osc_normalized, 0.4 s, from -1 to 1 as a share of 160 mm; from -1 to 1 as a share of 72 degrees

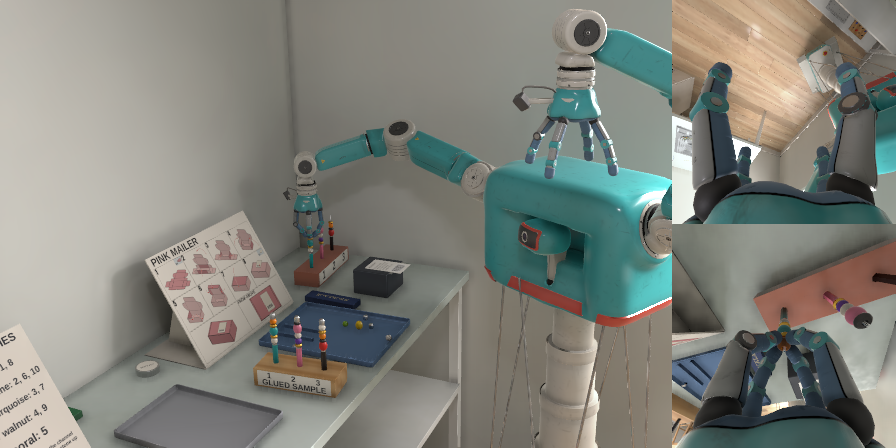R 291 -755 977, -1 0 -100, -85 52 1, 11, tips 0 -12 123, 12 0 123, 0 12 123, -12 0 123. L 401 290 1399, 1 0 -100, 25 -97 1, 126, tips 0 73 123, 73 0 123, 0 -73 123, -73 0 123. Base. Camera 1399 1105 1713, -52 -80 -31, -83 55 -4

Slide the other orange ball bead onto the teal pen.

[0.000, 0.000, 0.000, 0.000, 0.000, 0.000, 0.70, 0.000, -0.039, 0.006, 0.050, 0.003, 0.011, 0.000, 0.050, 0.011, -0.050, 0.003, 0.010, 0.000, 0.000, 0.000, 0.000, 0.000, 0.000, -1.00, 0.000, 0.000, 0.000, 0.000, 0.000, 0.000, 0.000, 0.000, 0.000, 0.000, 0.000, 0.000, 0.000, 0.000, 0.000]
